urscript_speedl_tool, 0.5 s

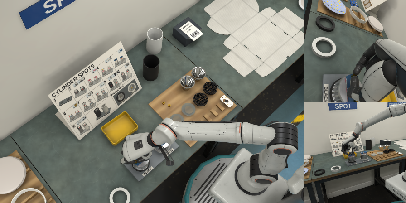R -12 1479 440, 0 100 0, -98 0 -19, 0, tips 25 52 154, 26 79 157, 9 62 92, -14 58 82, -30 58 74. Base. Camera 1566, 4 89 45, 100 -4 0

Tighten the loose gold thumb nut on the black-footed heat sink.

speedl(in_tool([0.001, -0.004, 0.001, 0.00, 0.00, 0.81]), a=5)
rq_move(254)
set_thumb([0.000, 0.000, 0.000])
set_index([0.000, 0.000, 0.000])
set_middle([0.000, 0.003, -0.005])
set_ring([-0.001, 0.003, -0.005])
set_little([-0.001, 0.002, -0.004])
set_base([0.000, 0.000, 0.000])
